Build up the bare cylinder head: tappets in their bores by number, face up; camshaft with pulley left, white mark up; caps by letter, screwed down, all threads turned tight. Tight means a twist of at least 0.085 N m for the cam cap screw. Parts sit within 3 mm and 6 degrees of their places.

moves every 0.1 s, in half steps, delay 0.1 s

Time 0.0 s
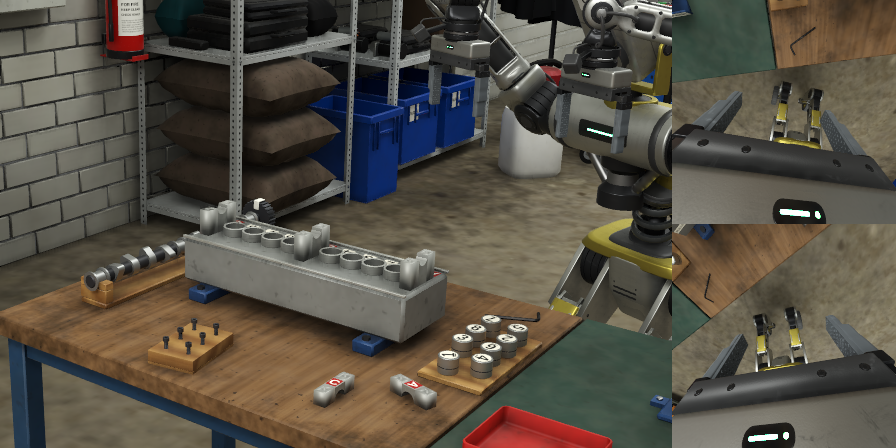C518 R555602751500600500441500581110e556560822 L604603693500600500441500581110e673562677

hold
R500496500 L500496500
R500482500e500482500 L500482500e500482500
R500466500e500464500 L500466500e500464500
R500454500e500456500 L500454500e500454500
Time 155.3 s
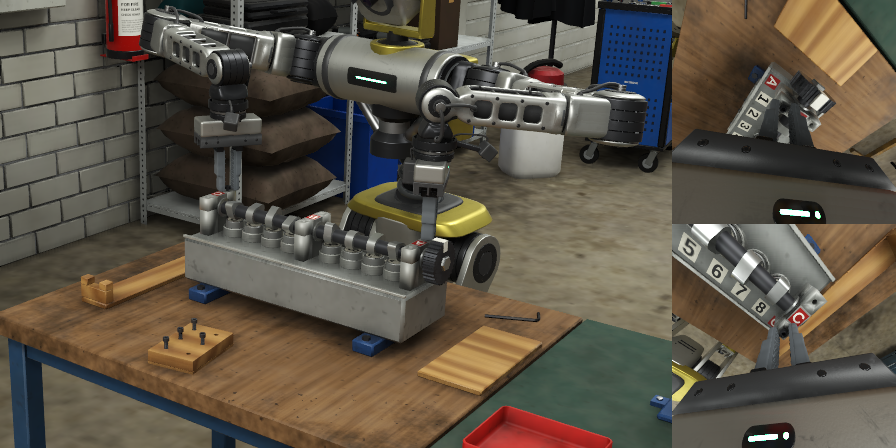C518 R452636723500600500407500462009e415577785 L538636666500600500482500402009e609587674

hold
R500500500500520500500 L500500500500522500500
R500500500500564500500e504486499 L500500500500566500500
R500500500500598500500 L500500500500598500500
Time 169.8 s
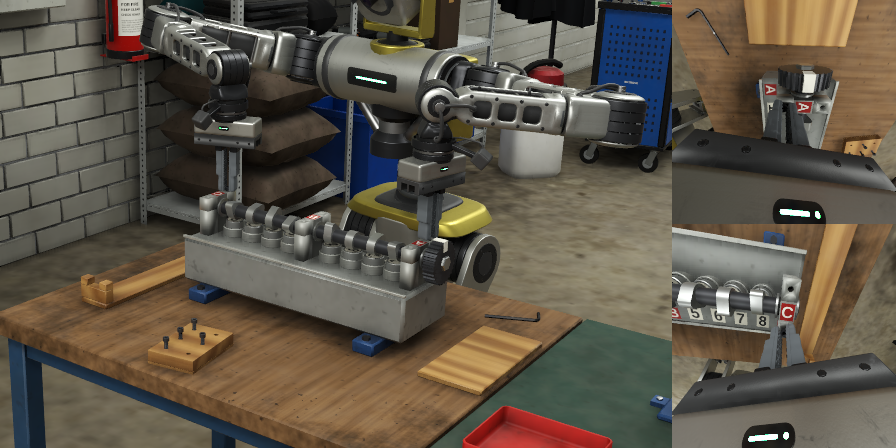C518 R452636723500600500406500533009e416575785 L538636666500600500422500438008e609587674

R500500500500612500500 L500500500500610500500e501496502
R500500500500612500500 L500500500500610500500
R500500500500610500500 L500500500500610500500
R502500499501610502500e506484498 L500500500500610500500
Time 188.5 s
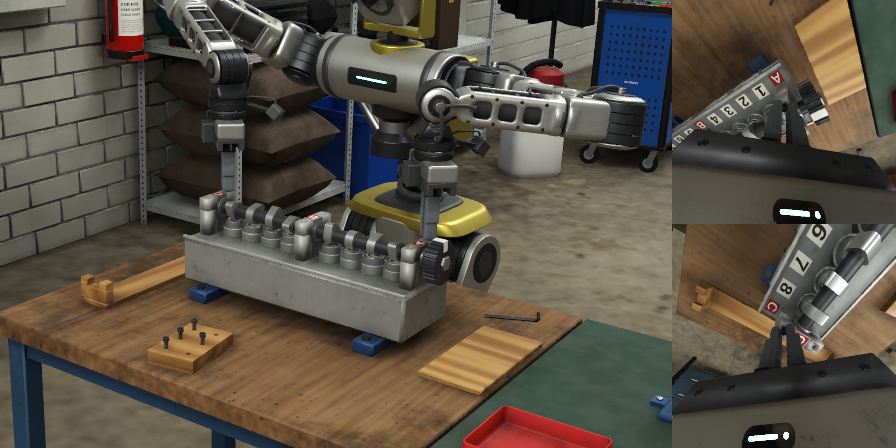C518 R452636723500600500515500401009e423557785 L538636666500600500521500402008e609588674

R500500500500538500500
R500500500500536500500
R500500500500522500500
hold
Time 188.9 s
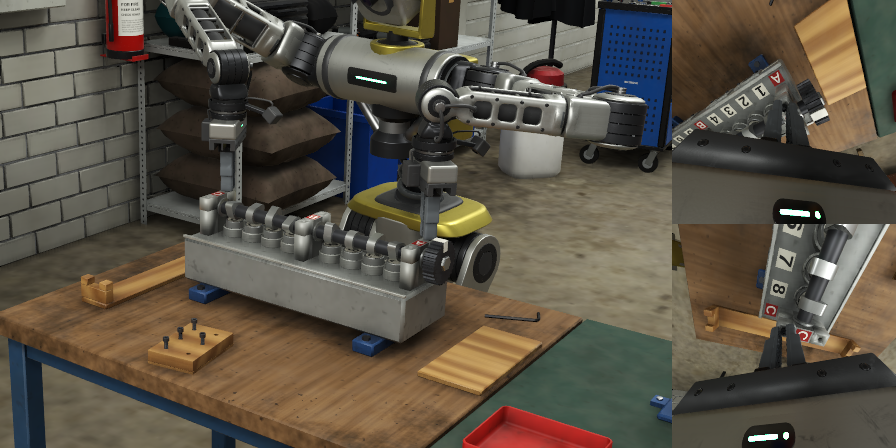C518 R452636723500600500489500401009e424555785 L538636666500600500521500402008e609588674

hold
R500500500500516500500 L500500500500502500500
R500500500500532500500
R500500500500536500500
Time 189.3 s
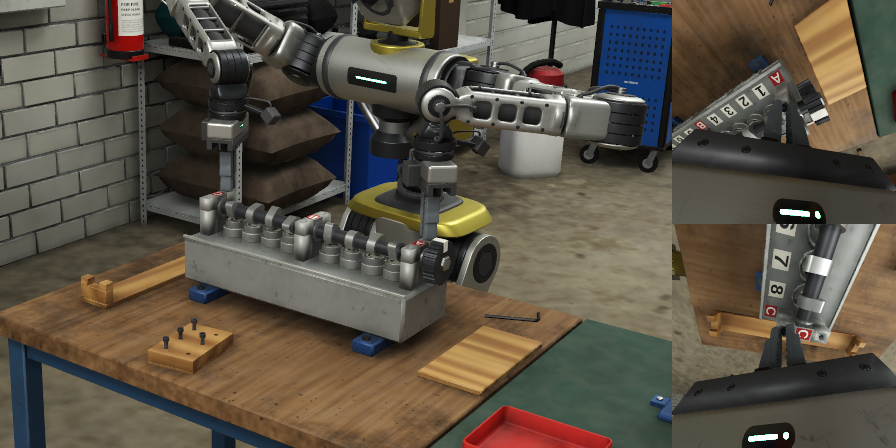C518 R452636723500600500476500403008e425554785 L538636666500600500521500402008e609588674

R500500500501536502500
R500500500501536502500 L500500500500502500500
R500500500500534500500
R500500500499522498500
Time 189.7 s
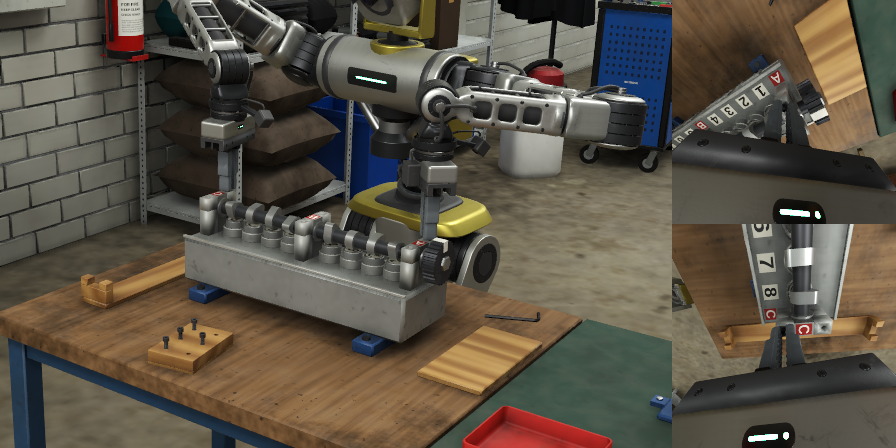C518 R452636723500600500452500412008e426553784 L538636666500600500520500402008e609588674

R500500500500510500500
hold
hold
L500500500500502500510
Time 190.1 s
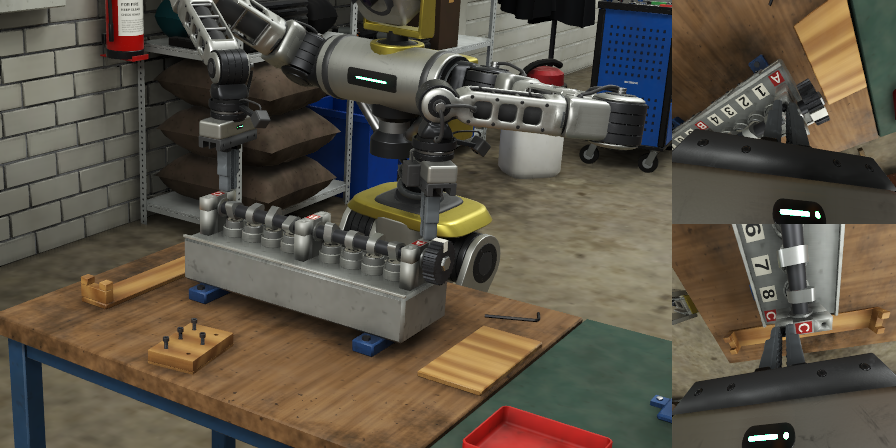C518 R452636723500600500449500414008e426552784 L538636666500600500520500402008e609588674

L500500500500502500507
hold
L500500500500500500500
hold
L500498500
L500498500500492500500
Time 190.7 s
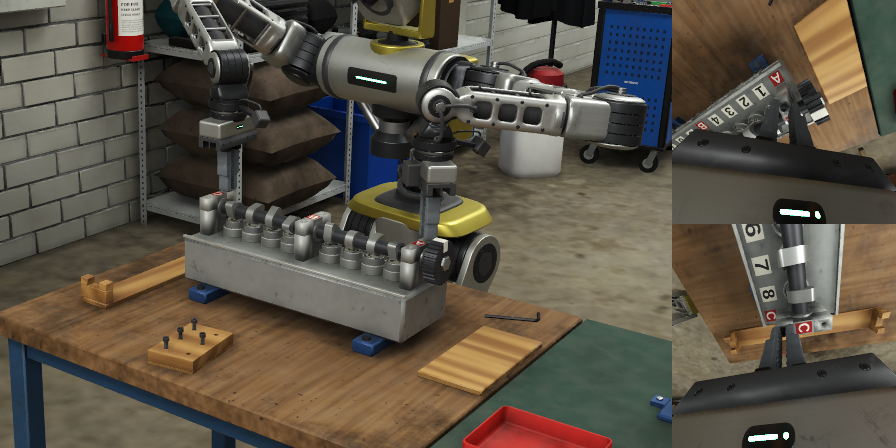C518 R452636723500600500449500414008e426552784 L538636667500600500519500402015e609588674

L500498500500454500500
L500500500500412500500
L500500500500392500500
L500500500500388500500
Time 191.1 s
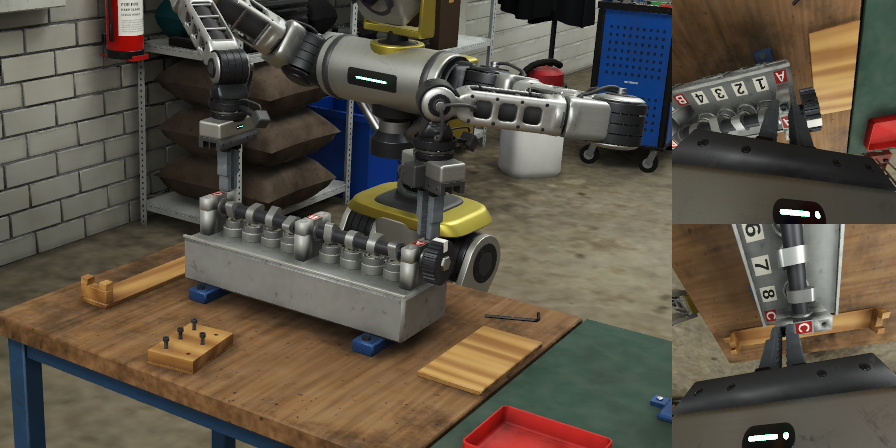C518 R452636723500600500449500414008e426552784 L538636667500600500567500426015e609588674

L500500500500388500500e501496502
L500500500500396500500
L500500500500434500500
L500500500500476500500
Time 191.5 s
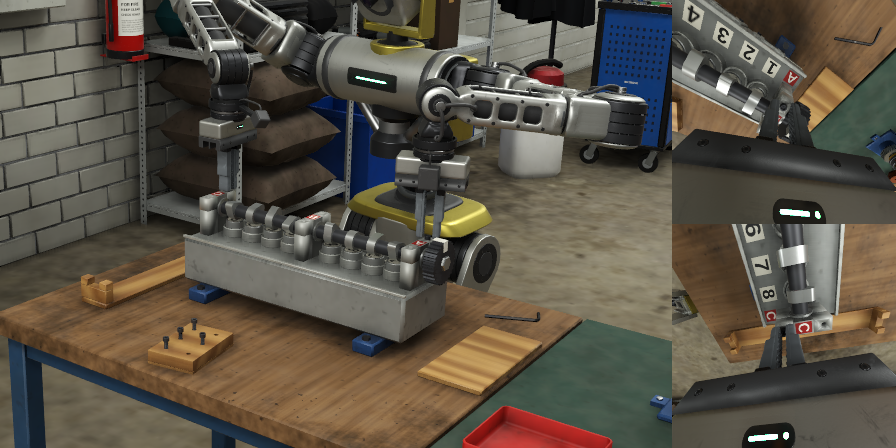C518 R452636723500600500449500414008e426552784 L538636667500600500599500483015e609588674

L500500500500496500500
L500500500500500500485
hold
hold
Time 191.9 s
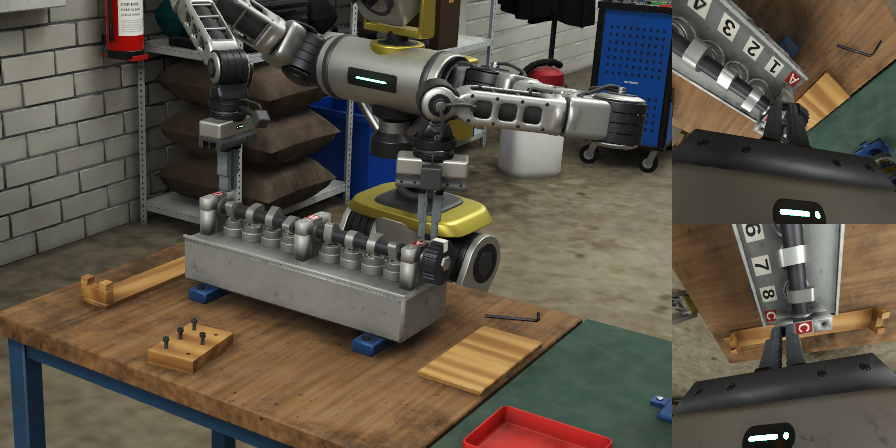C518 R452636723500600500449500414008e426552784 L538636667500600500599500488008e609588674

hold
L502500499500502500500
L502500499500512500500
L502500499500522500500
L502500499500528500500
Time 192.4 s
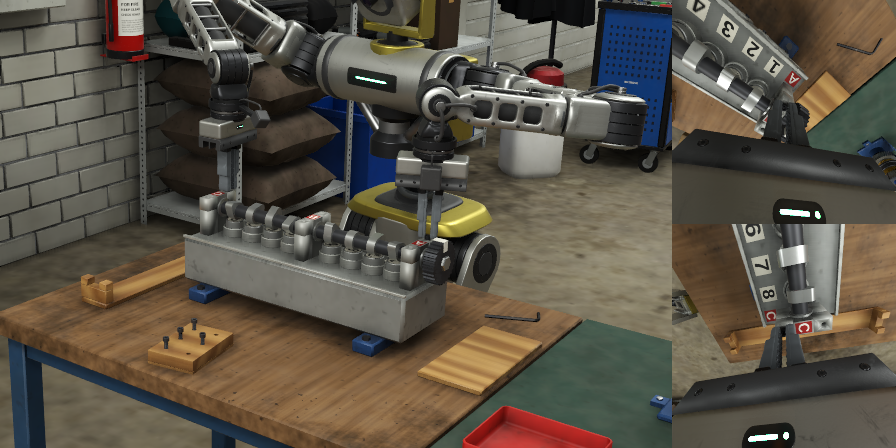C518 R452636723500600500449500414008e426552784 L538636667500600500599500484008e609588674

L502500499500530500500
L502500499499532498500
L503500500499530498500
L503500500500520500500
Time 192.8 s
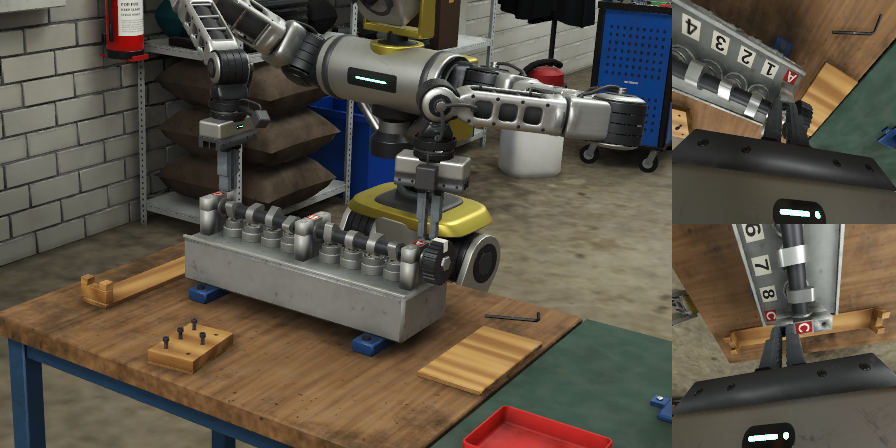C518 R452636723500600500449500414008e426552784 L538636666500600500593500464008e609588674

hold
hold
L503500500500508497500
L503500500500516497500
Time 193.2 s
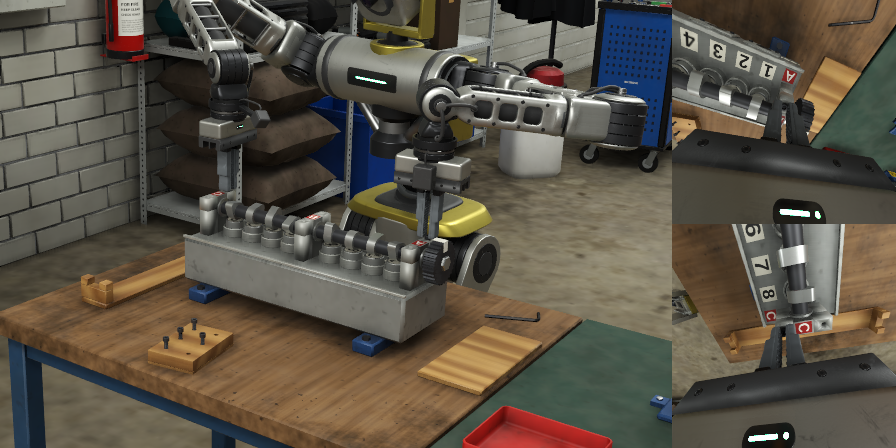C518 R452636723500600500449500414008e426552784 L538636666499600500590501456008e609588674

L503500500500520500500
L503500500500520500500
hold
hold
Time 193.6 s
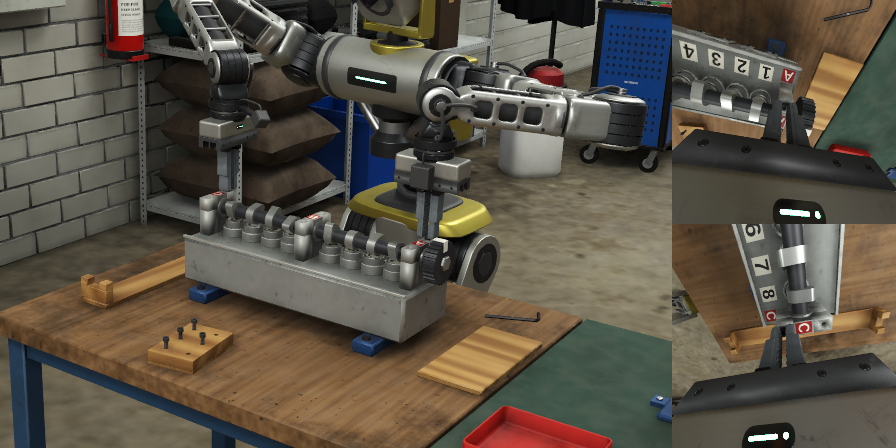C518 R452636723500600500449500414008e426552784 L538636666499600500584501446008e609588674

hold
R500500500500500500510 L503500500500502500510
hold
hold
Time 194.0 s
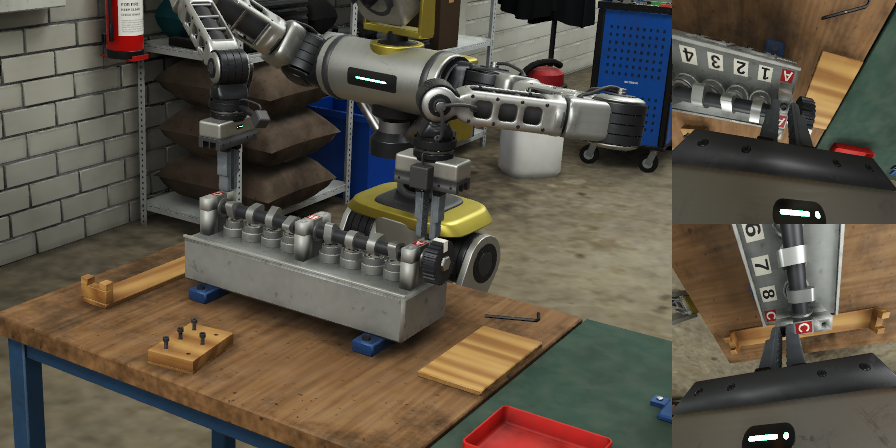C518 R452636723500600500449500414010e426552784 L538636666500600500583500445018e610588674

hold
R498490501 L498490501
R497474503500496500500 L500474500
R488464510500478500500 L485456494498490501500e485482492
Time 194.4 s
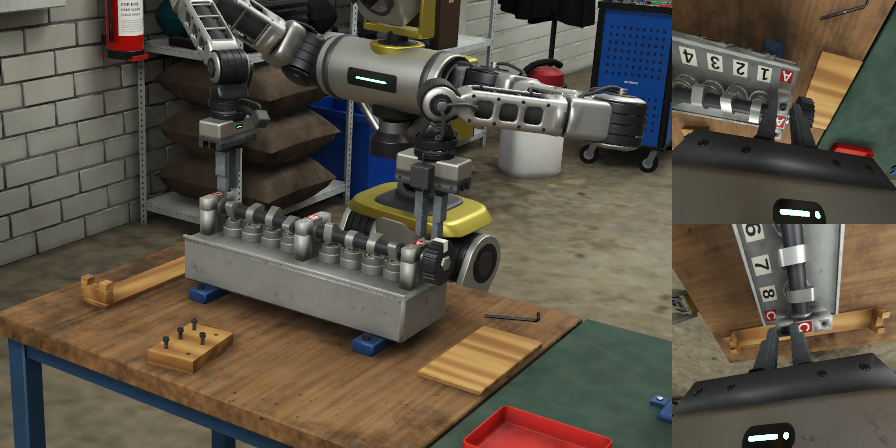C518 R452635724500600500449500414018e426552785 L538635667500600500583500444018e610588674

R472464526500450500500 L459440485497470503500e461468478
R458472538502428499500 L428448477497450505500
R453486540502420499500e472518557 L406476469496432508500
R453496540500418500500e475522555 L394500464498422513500
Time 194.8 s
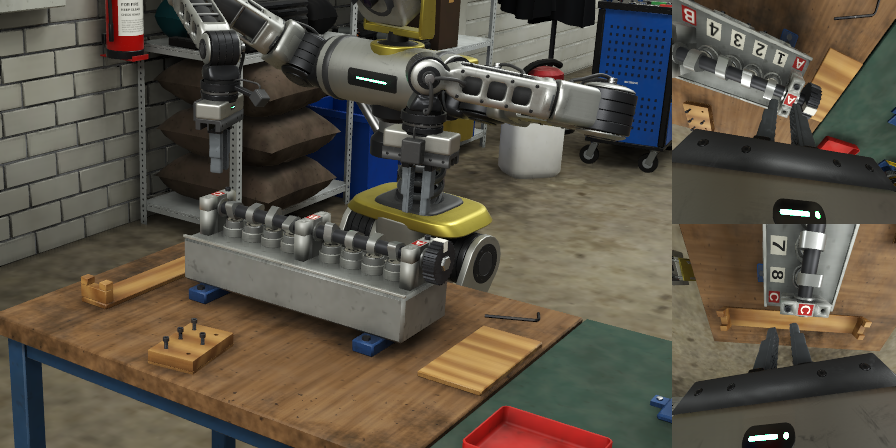C518 R447628729500600500479500402018e423553793 L530625664498600498593502462018e602583670

R453498540500416500500e477526556 L390508462497420515500
R454496541500416500500 L391512464497420515500
R454496541500416500500 L391518464499420517500
R454498541500416500500 L392522462500420518500
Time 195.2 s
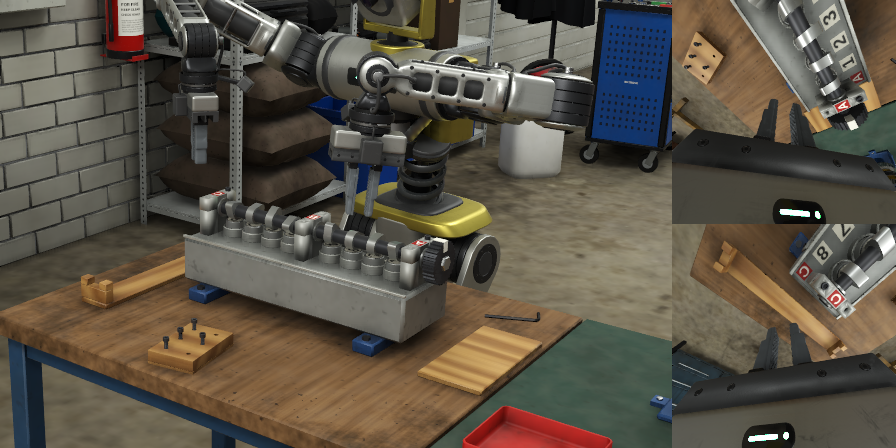C518 R437627737500600500539500408018e418558806 L506625656491599493597511520018e583579664

R454498541500416500500 L392522462501420520500
R453496540501416502500e493524550 L391522461505422522500
R453496540501416502500e497520547 L391520461507422523500
R453496540500418500500e499524548 L392524462507420523500
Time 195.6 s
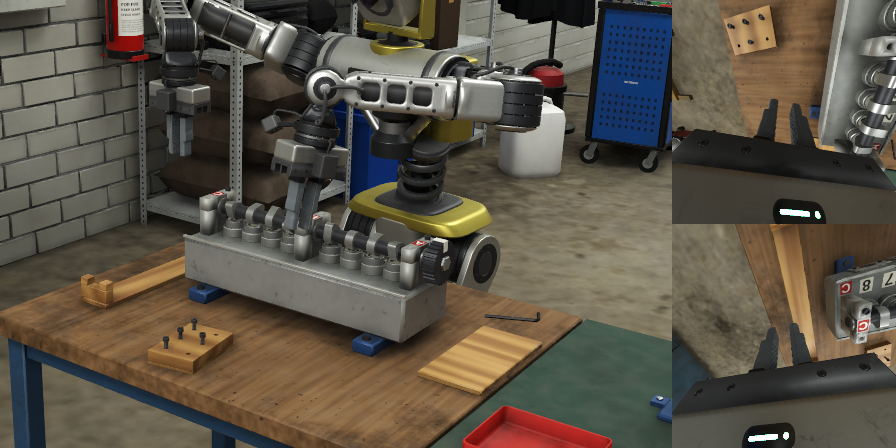C518 R425626748500600500589500455018e415566820 L480630647482597487562522575018e559580663

R454496541500418500500e500526547 L394528464508420525500
R454496541500416500500e502526546 L397538464509420526500
R454496541500416500500e504524541 L405554465510420528500
R453498540500416500500 L416570469513422528500
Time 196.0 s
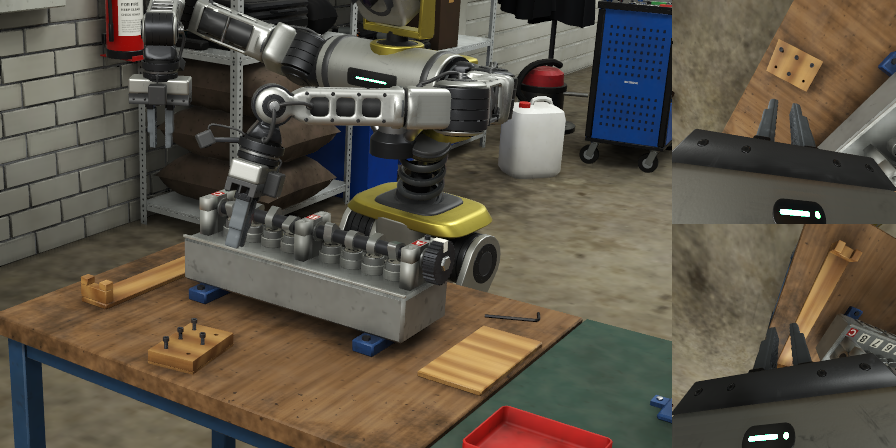C518 R417626756500600499600500507018e415571828 L460635641476595481512522597018e544584665

R453496540500416500500 L424582472515424530500
R457496536501424502500 L435586476513430528500
R468498530501440502500 L446580480512440527500
R480500520500460500500 L463568484508458519500
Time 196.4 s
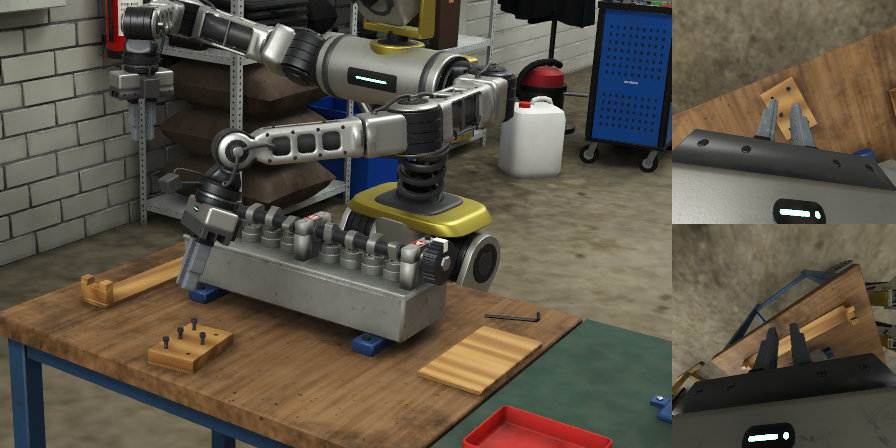C518 R406625765500600500575500566018e417577837 L442654635468591475451506587018e525597675

R491500508500482500500 L481552490503478510500
L493534495501492504500
hold
hold
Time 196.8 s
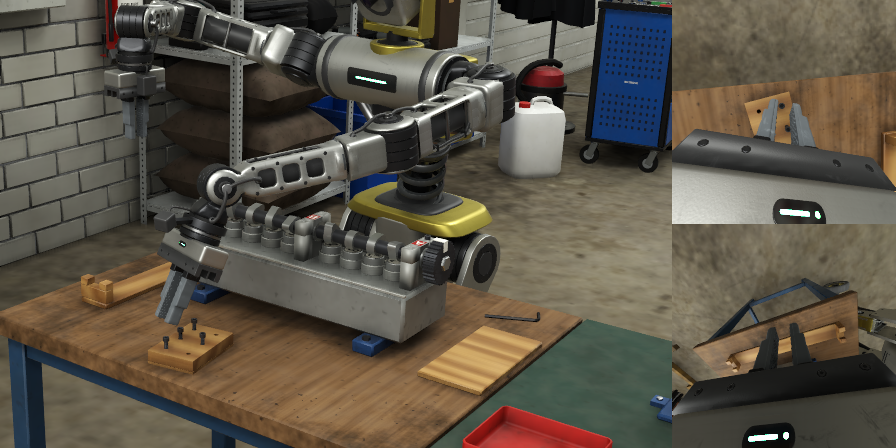C518 R404625767500600499566501575018e417577838 L438663634466590473438500578018e521602678

L502500499
hold
hold
L500510500
L501520502
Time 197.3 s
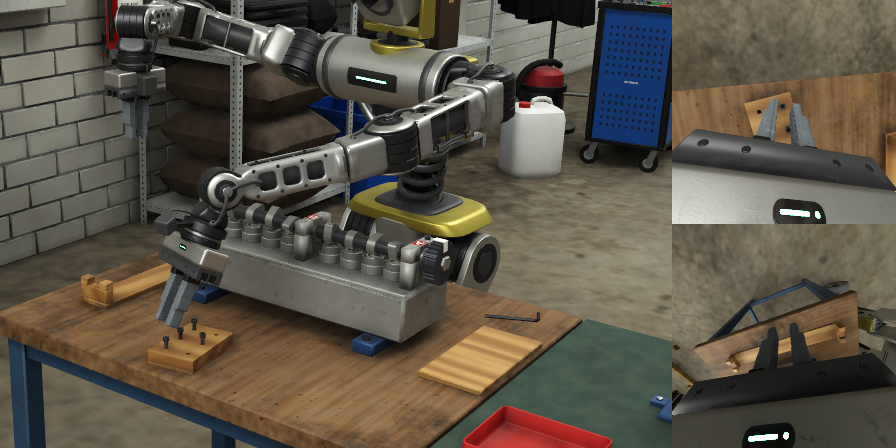C518 R404625767500600500566500575018e417577838 L438663633466590473438500578018e522602678

L501524502
L502524499
L500520500
L498516501
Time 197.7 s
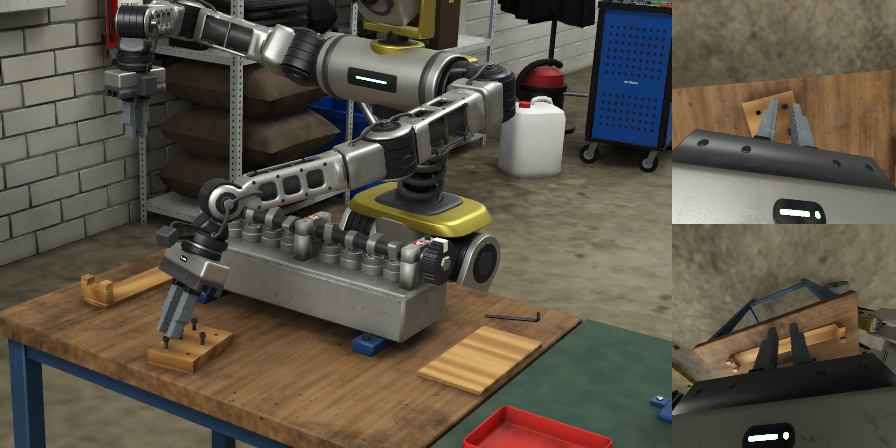C518 R404625767500600500566500575018e417577837 L438669633466590473438500578018e521605679

L498510501
L500504500
hold
L502500499500500500482
hold
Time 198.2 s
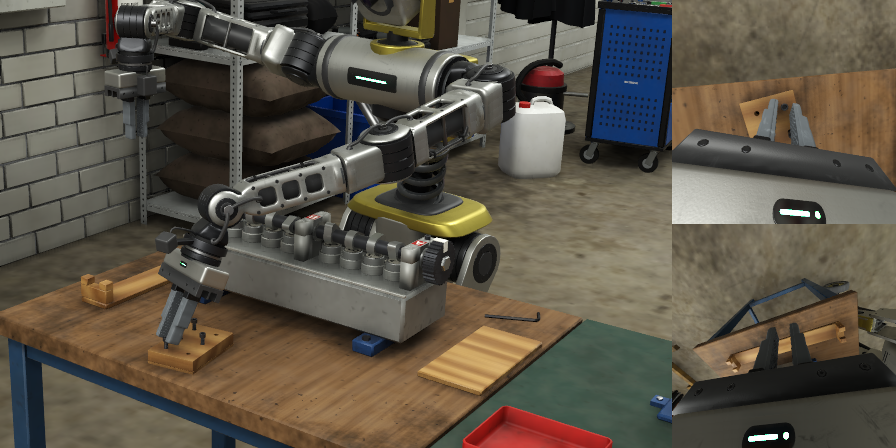C518 R404625767500600500566500575018e417577837 L438670633466590473438500578018e520606680

hold
hold
L500496500
L500482500e502482493
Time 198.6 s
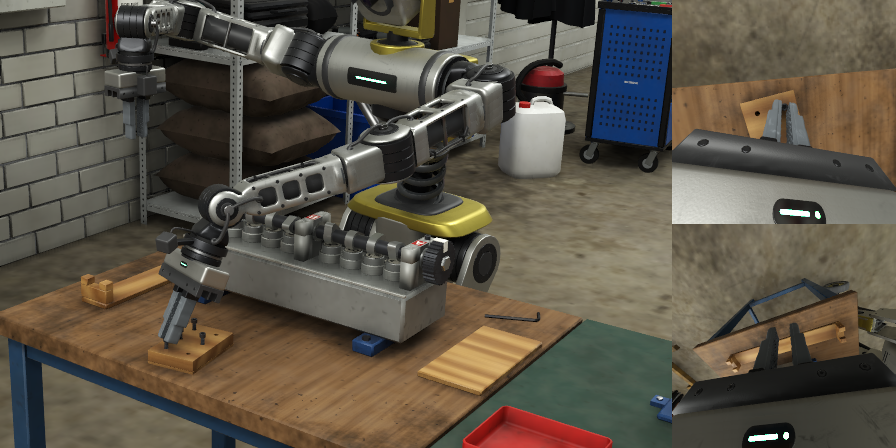C518 R404625767500600500566500575018e417577837 L438670633466590473438500578009e520606680

L500464500
L504444505
L508428509
L521418522500502500500
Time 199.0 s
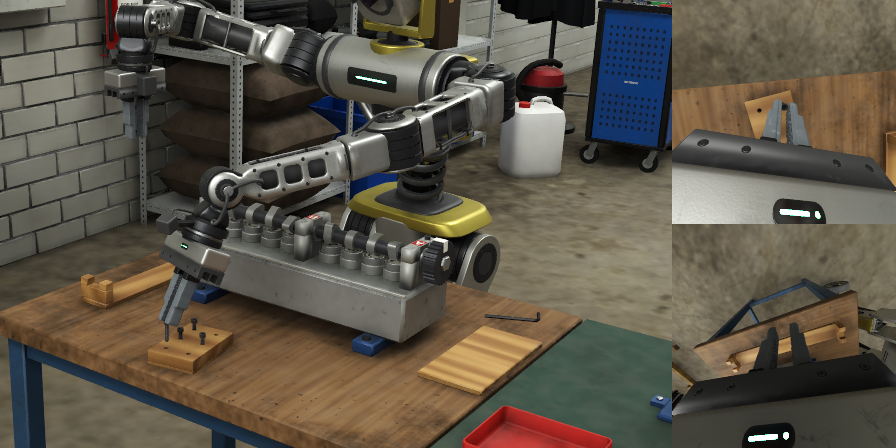C518 R404625767500600500566500575018e417577838 L439659634466590473438500578009e524599675

L537418537
L550424550502504499500e574442461
L557428559502504499500
L563434565502504499500
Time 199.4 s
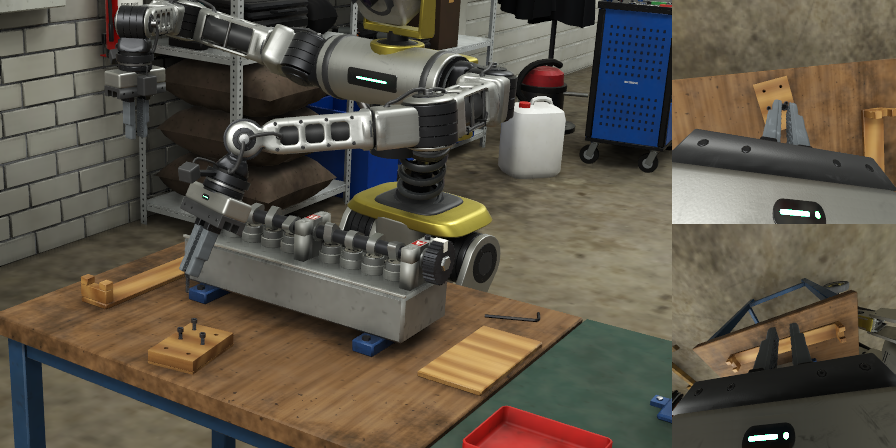C518 R404625767500600500566500575018e417577838 L447644642465590473440500580009e535590669

L564438566
L566442570502504499500
L568446571502504499500e562462492
L569450573502504499500
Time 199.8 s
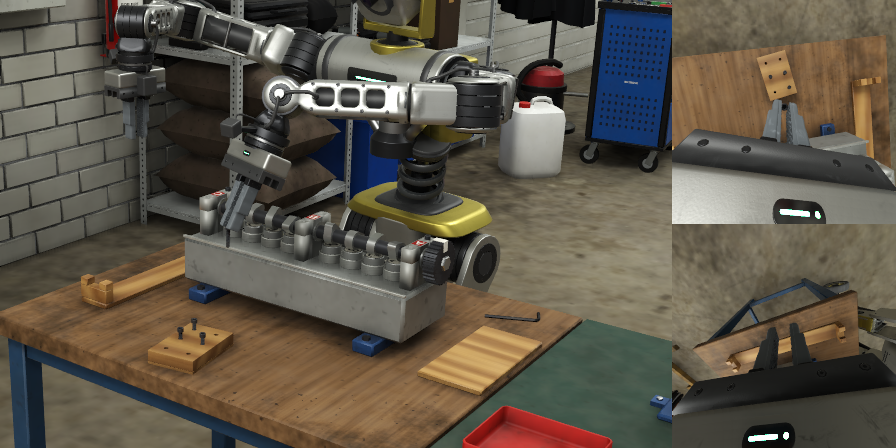C518 R404625767500600500566500575018e417577838 L461630657464590474442500581009e551581664

L570456574502504499500
L573466574502504499500
L574478576502504499500
L569494573
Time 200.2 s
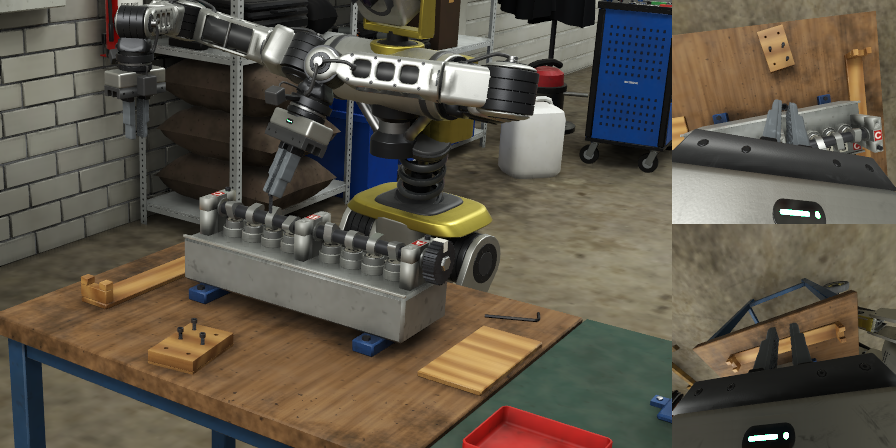C518 R404625767500600500566500575018e417577837 L477622672463590475444500583009e564575663

L558508563500502500500e534494503
L538520542502502499500
L517528520502502499500
L504522505
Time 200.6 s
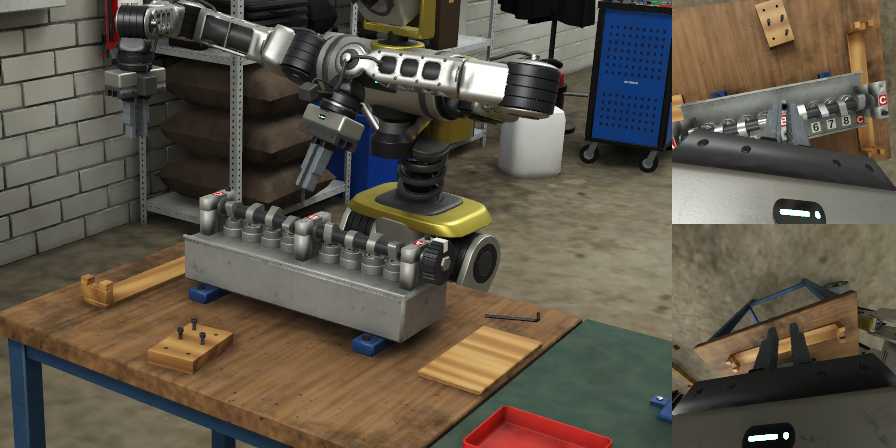C518 R404625767500600500566500575018e417577837 L488624684463590476445500584009e572574663

hold
hold
hold
L500508500
L502516499
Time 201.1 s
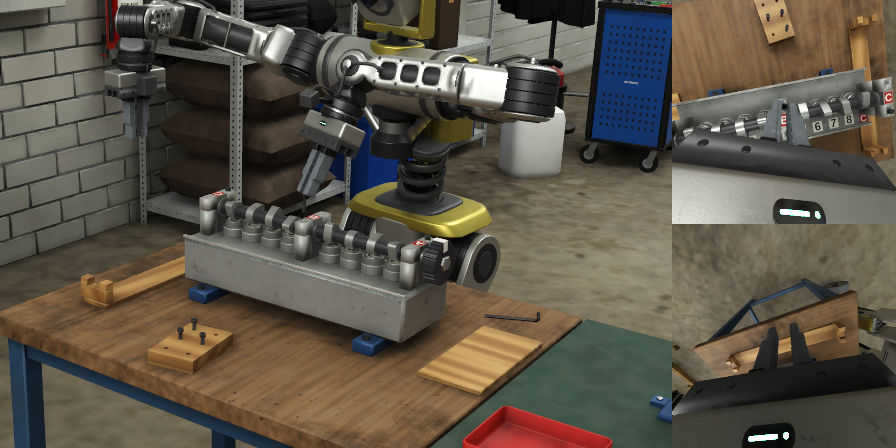C518 R404625767500600500566500575018e417577837 L488626684463590476445500584009e572576663

L502518499
L500516500
L500514500
L500512500
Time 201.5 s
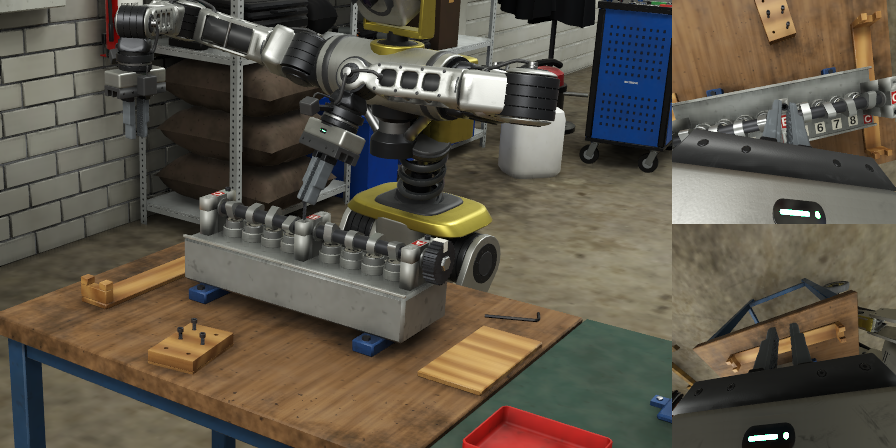C518 R404625767500600500566500575018e417577837 L488629684463590476445500584009e572577663

hold
hold
hold
L500510500
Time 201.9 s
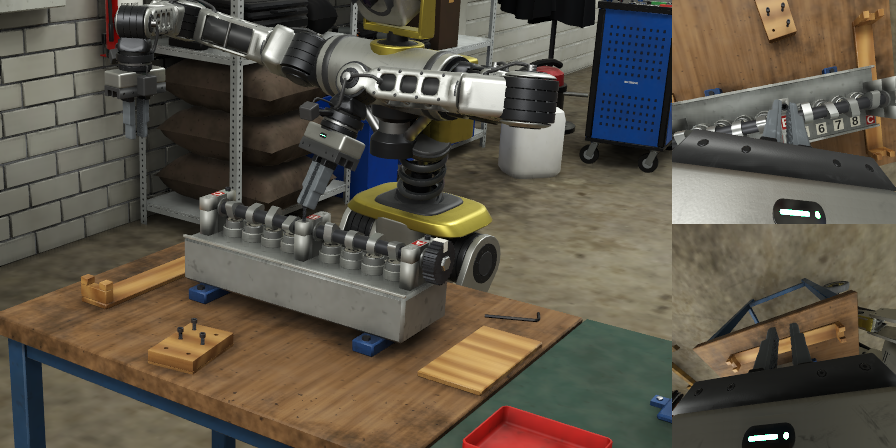C518 R404625767500600500566500575018e417577837 L488631684463590476445500584009e572578663

L500518500
L500524500
L500522500
hold
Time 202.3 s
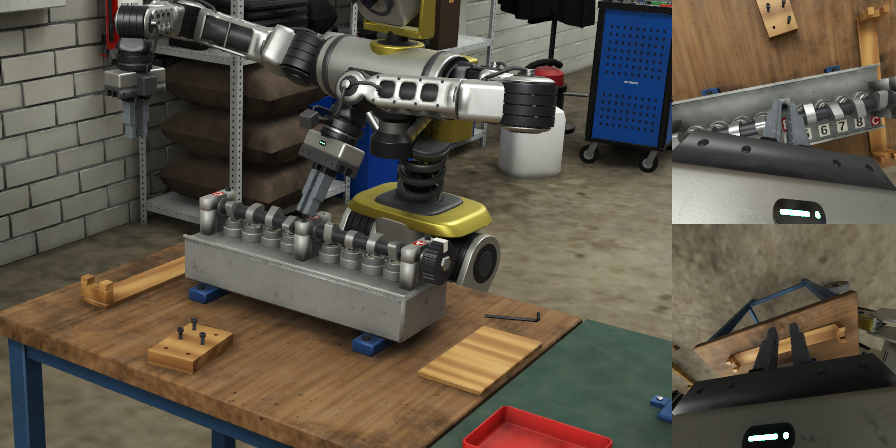C518 R404625767500600500566500575018e417577837 L488635684463590476445500584009e571580662

L500504500500500500510
hold
hold
hold
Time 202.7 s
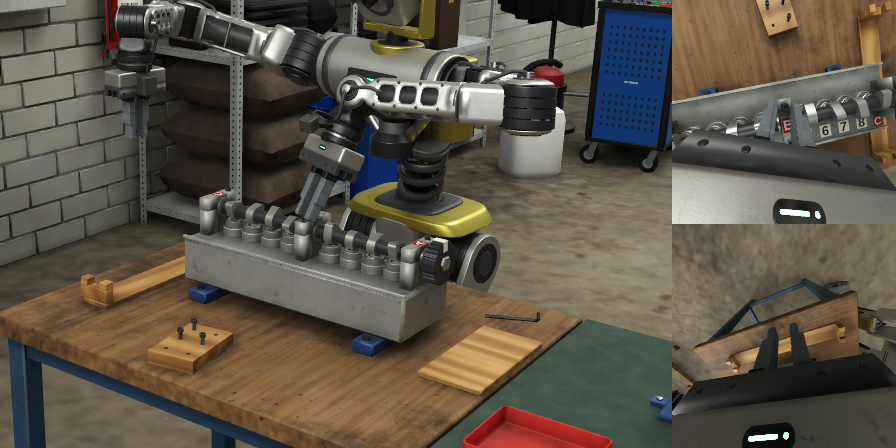C518 R404625767500600500566500575018e417577837 L488636684463590477446499584019e572581662

L501496502
L507484505
L510468505
L502450499500506500500e511470507
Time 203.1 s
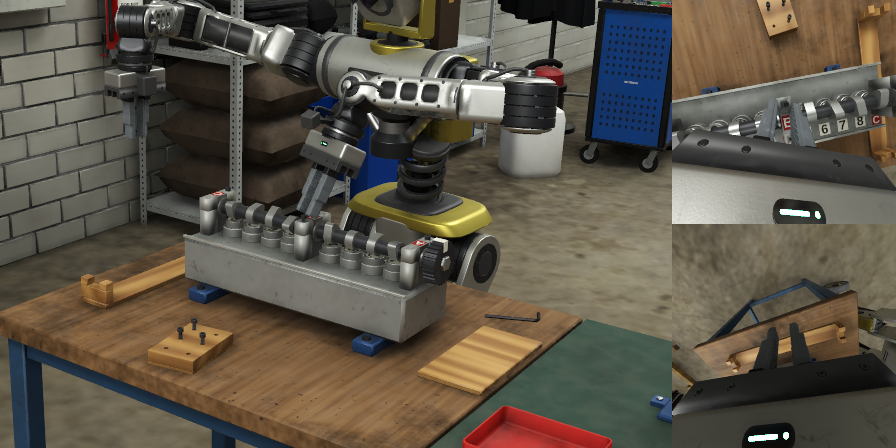C518 R404625767500600500566500575018e417577837 L489632684463590476445500584019e573579662

L483442486500516497500e504472505
L452462462502528496500e483490501
L425490443502538496500e463506497
L412506433502542499500
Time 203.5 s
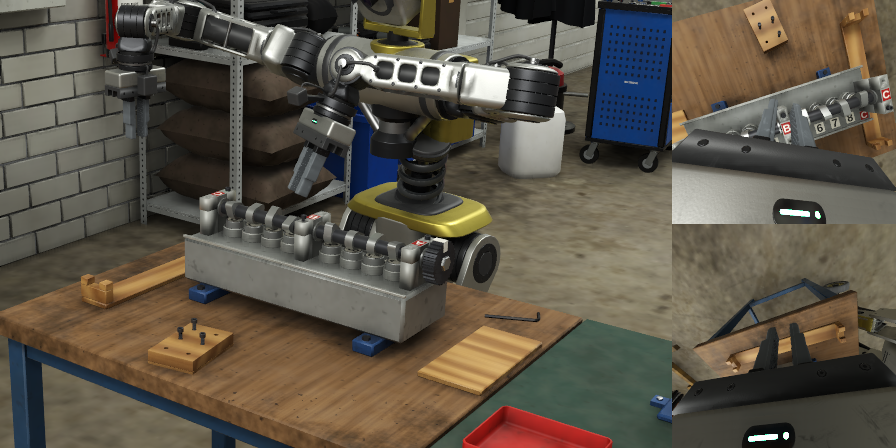C518 R404625767500600500566501575018e417577837 L482624679462591483459500591019e572576663

L412512433500542500500
L415520433500542500500
L415528433498544501500
L415534436500544503500
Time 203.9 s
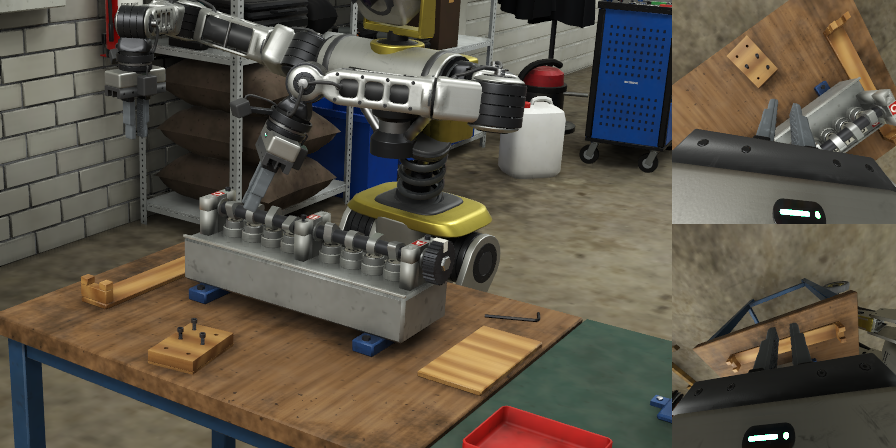C518 R404625767500600500566500575018e417577838 L461628663459591498493499600019e556582663

L419540438500540506500
L438554451500532506500e430534517
L459570467498522504500
L477578482497512503500
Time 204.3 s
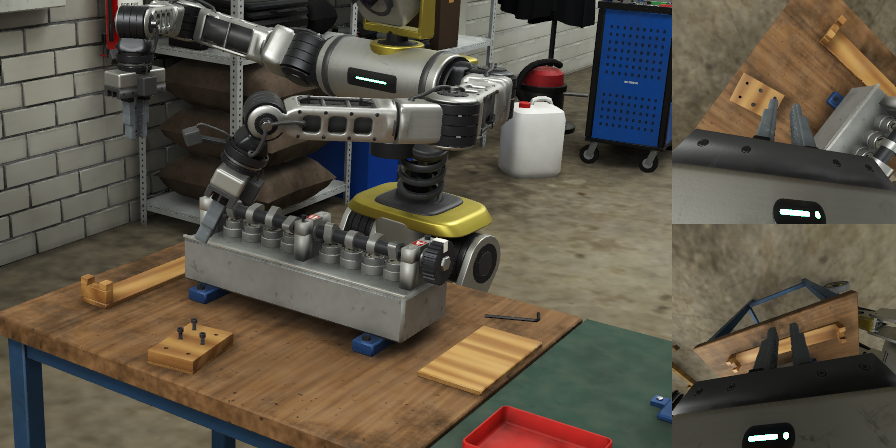C518 R404625767500600500566500575018e417577838 L448637653457590508516499599019e543588665

L490582495
L499584498
L502582499
L500566500
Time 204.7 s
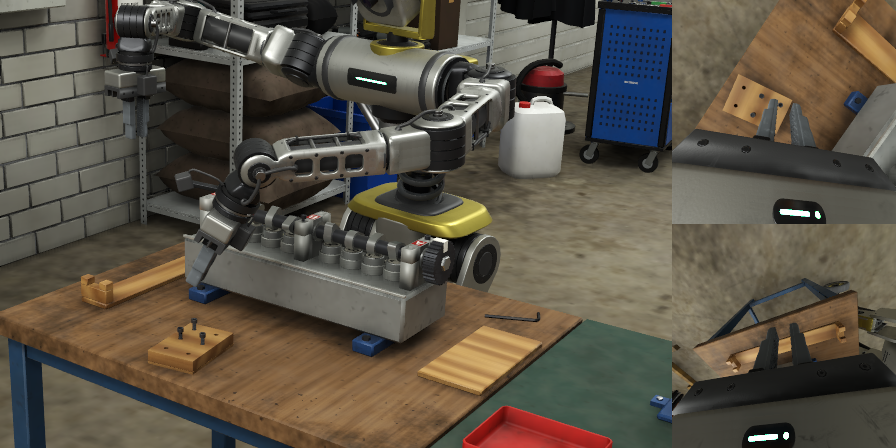C518 R404625767500600500566501575018e417577837 L447655651457590508520500598019e539597667

L498546501
L500524500
hold
hold
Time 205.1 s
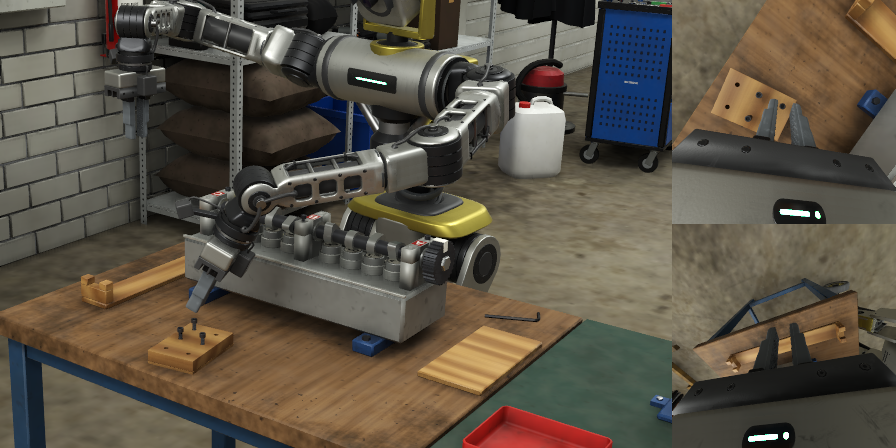C518 R404625767500600500566500575018e417578837 L447663651457590508519500598019e538603668

hold
L501508502
L503518500
L502524499
L500522500
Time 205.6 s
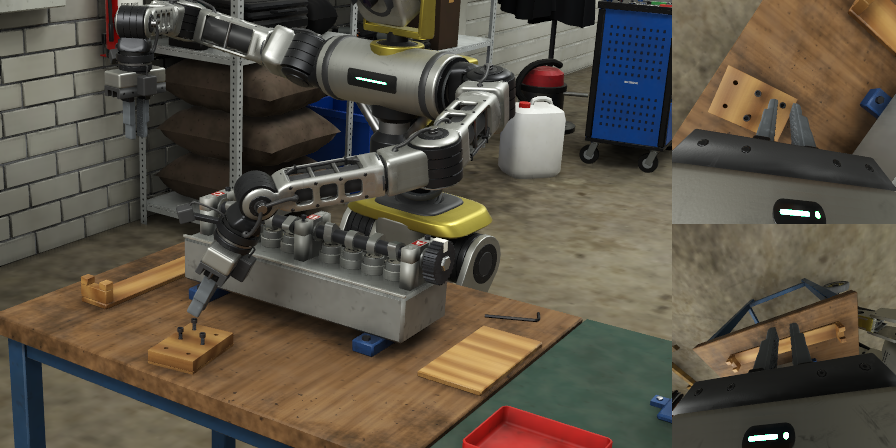C518 R404625767500600500566500575018e417578837 L447666651457590508519500598019e539604668

L500520500e494502502
L500518500
hold
L500504500
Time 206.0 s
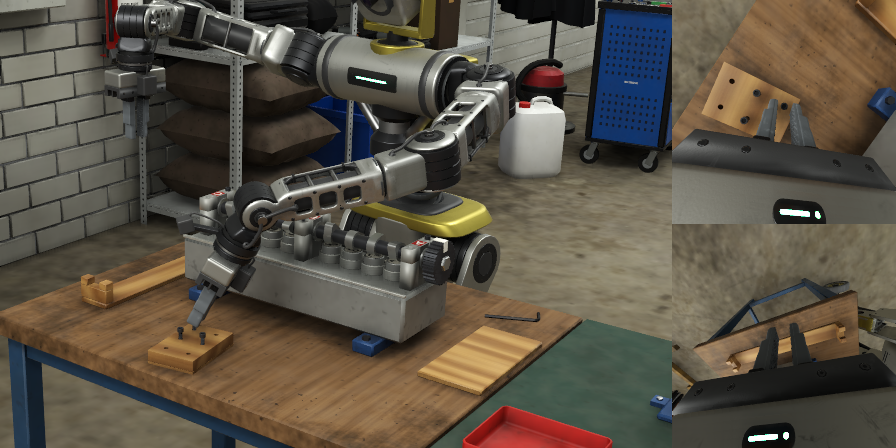C518 R404625767500600500566500575018e417577837 L447670652457590508519500598019e538605669

hold
L500500500500500500481
hold
hold
hold
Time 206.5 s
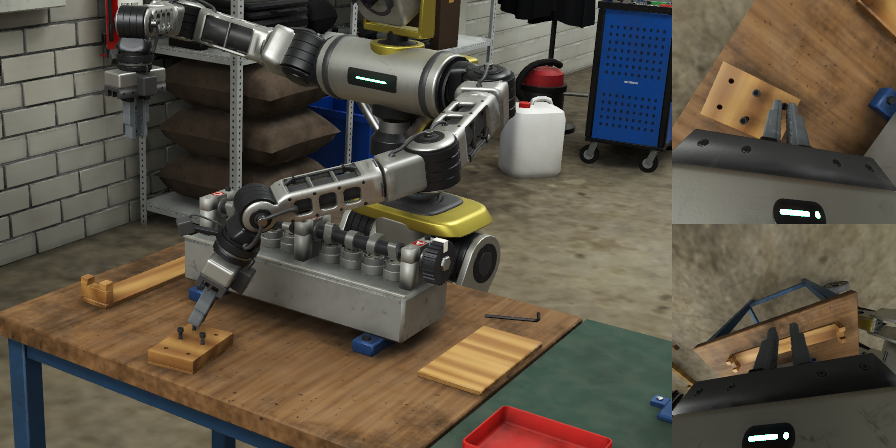C518 R404625767500600500566500575018e417577837 L447670652457590508519500598008e538606669

L500492500
L500478500
L502456499
L502436499502498499500
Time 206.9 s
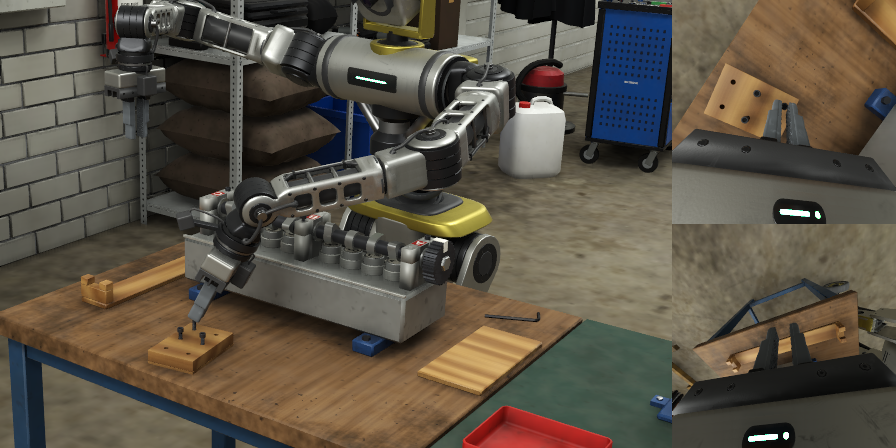C518 R404625767500600500566500575018e417577838 L447667652457590508519500598008e538605669

L503422500502496499500
L508416501500490497500
L521412500500482497500e527446485
L537412500500474497500e544442484
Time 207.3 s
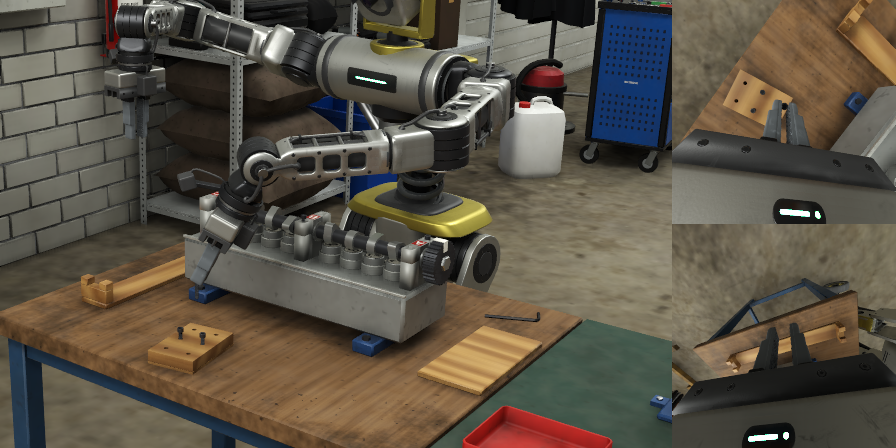C518 R404625767500600500566500575018e417577838 L449647651458591505511500599008e542594666

L559426502502470496500e564450483
L583448506502470496500
L598464504500472497500
L603472505500472497500
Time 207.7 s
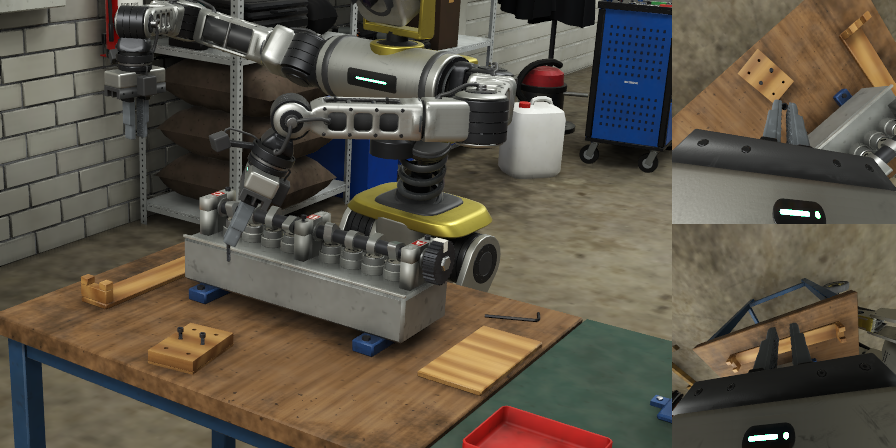C518 R404625767500600500566500575018e417577837 L463635652459591497492500600008e554586663

L605474506500470497500
L603474507500470497500
L602474506502472499500e595484514
L603474505500472500500e595492519
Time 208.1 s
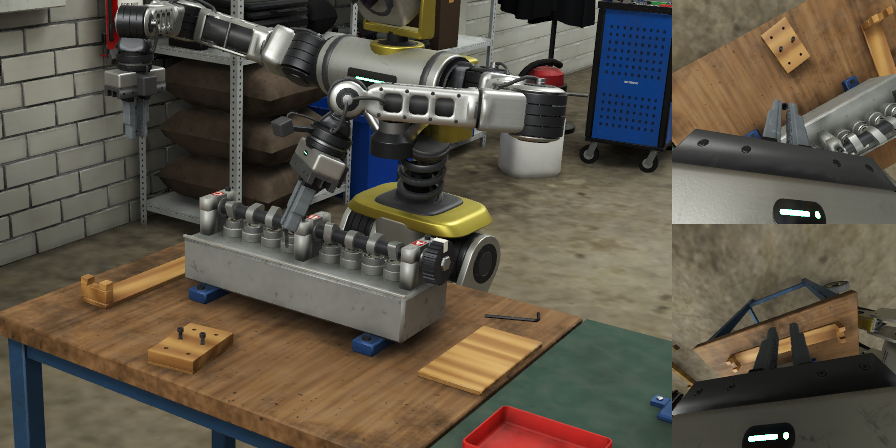C518 R404625767500600500566500575018e417577837 L485629653462592488470500595008e575583662

L603474505500472500500e594500525
L603474505500472500500
L605476506500472500500
L605480506498470501500
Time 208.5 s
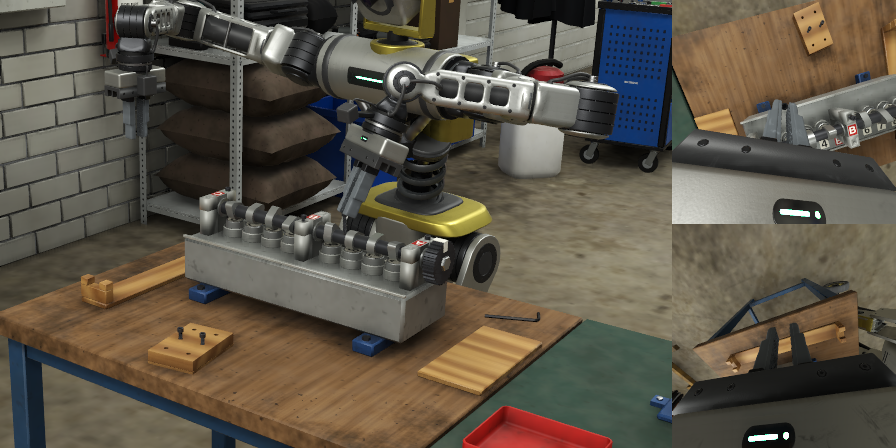C518 R404625767500600500566500575018e417577838 L507623654464591480451500587008e596582667

L599490506500472503500
L590502505500476503500
L568514503498482501500
L537524500
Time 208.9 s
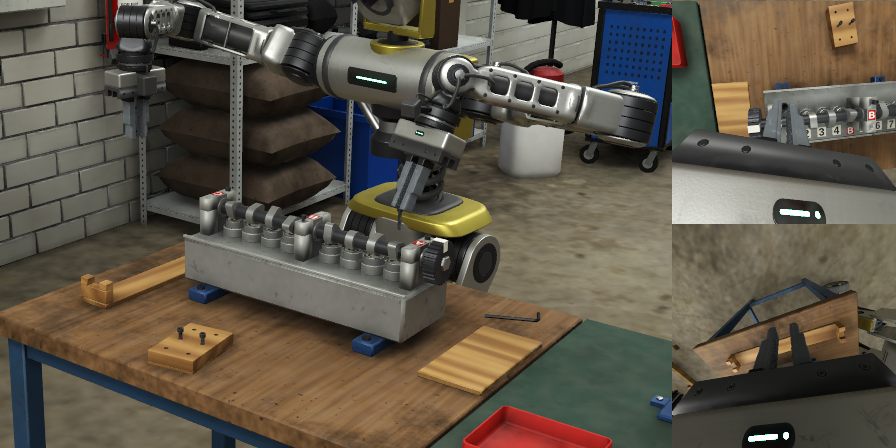C518 R404625767500600500566500575018e417577838 L529622655467590471434500575008e617589680

L513524500500496500500
hold
L500502500
hold
